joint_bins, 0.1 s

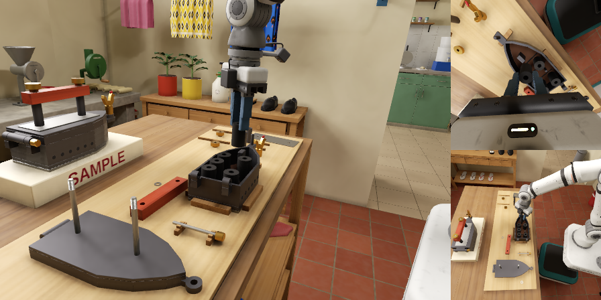R joints -1 20 111 0 48 -65, 542 4 971, 2 0 -100, -91 41 -2, 28. Torso joints 472. Camera 175 529 1139, 57 -75 -34, -78 -62 5

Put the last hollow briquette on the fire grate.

121 124 135 127 126 132 55 128
